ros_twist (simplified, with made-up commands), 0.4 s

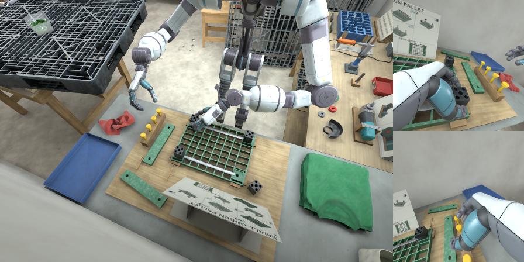R 543 -370 992, 33 62 -71, 88 -47 0, 60, tips 22 18 153, 30 98 155, 6 98 155. L 472 -133 861, 1 -75 -66, -100 -2 0, 54, tips 21 -20 153, 30 -95 155, 6 -95 154. Base. Camera 1027 136 1726, -48 -23 -85, -37 93 -5

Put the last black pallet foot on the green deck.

right_twist: {linear: {x: 0.000, y: 0.000, z: 0.000}, angular: {x: 0.00, y: 0.00, z: 0.00}}
right_gripper: {position: 0.061}
right_thumb: {thumb_x: 0.000, thumb_y: 0.000, thumb_z: 0.000}
right_index: {index_x: 0.000, index_y: 0.000, index_z: 0.000}
right_middle: {middle_x: 0.000, middle_y: 0.000, middle_z: 0.000}
left_twist: {linear: {x: 0.000, y: 0.000, z: 0.005}, angular: {x: 0.00, y: 0.00, z: 0.00}}
left_gripper: {position: 0.062}
left_thumb: {thumb_x: 0.000, thumb_y: -0.004, thumb_z: 0.000}
left_index: {index_x: 0.000, index_y: 0.000, index_z: 0.000}
left_middle: {middle_x: 0.000, middle_y: -0.003, middle_z: 0.000}
cmd_vel: {linear: {x: 0.000, y: 0.000}, angular: {z: 0.000}}
